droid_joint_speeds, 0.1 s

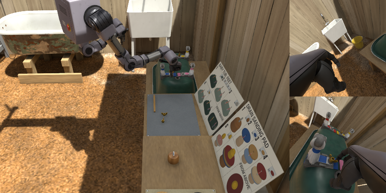R joints 21 -3 71 19 -61 -38, 585 -189 61, 1 0 -100, 84 55 1, 33, tips 15 15 124, 24 83 126, 5 43 74, -11 40 66, -27 38 59. L joints 0 -6 109 -34 -84 47, 439 324 168, 0 0 -100, -62 -79 0, 30, tips 15 -15 125, 23 -77 126, 5 -43 74, -11 -40 66, -27 -38 59. Torso joints 589. Base. Camera -488 -1484 1111, 42 68 -60, 84 -55 -3

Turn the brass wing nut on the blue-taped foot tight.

[-0.25, -0.10, 0.32, -0.11, -0.06, 0.04, 0.67, 0.000, 0.000, 0.000, 0.007, -0.018, 0.001, 0.000, 0.000, 0.000, 0.000, 0.000, 0.000, 0.000, 0.000, 0.000, 0.00, 0.01, 0.00, 0.01, 0.00, 0.00, 0.69, 0.000, 0.000, 0.000, 0.000, 0.000, 0.000, 0.000, 0.000, 0.000, 0.000, 0.000, 0.000, 0.000, 0.000, 0.000, 0.000, 0.000, 0.000, 0.00]
